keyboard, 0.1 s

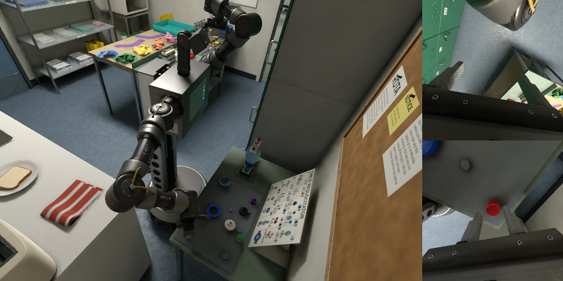R -22 1009 420, 0 100 0, 25 0 -97, 43. L 68 446 1335, 0 99 16, -97 -4 24, 110. Base. Camera 1807, 6 69 72, 100 -9 0

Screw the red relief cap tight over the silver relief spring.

R> f6
